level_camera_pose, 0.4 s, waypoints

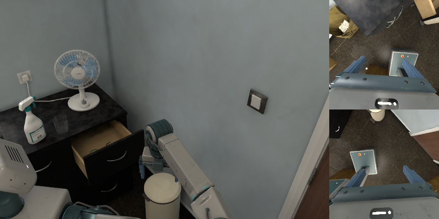R -13 808 692, 0 100 0, 99 0 -12, 110. L -776 956 956, 0 100 0, 99 0 -13, 110. Camera 1369, 0 59 80, 100 -1 0
R497702423500600500599500488110 L306739489500600500599500487110

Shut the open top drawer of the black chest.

R497713423 L306750489
